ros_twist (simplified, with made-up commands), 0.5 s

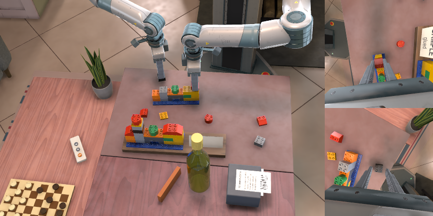R 499 -180 49, 0 0 -100, -88 -48 0, 50. L 565 -2 93, 0 0 -100, 95 30 0, 31. Base. Camera 1542 347 1323, -54 -28 -80, -35 93 -10

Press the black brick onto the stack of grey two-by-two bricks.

right_twist: {linear: {x: 0.000, y: 0.001, z: -0.056}, angular: {x: 0.00, y: 0.00, z: 0.00}}
right_gripper: {position: 0.050}
left_twist: {linear: {x: -0.001, y: 0.002, z: -0.029}, angular: {x: 0.00, y: 0.00, z: 0.00}}
left_gripper: {position: 0.000}
cmd_vel: {linear: {x: 0.000, y: 0.000}, angular: {z: 0.000}}
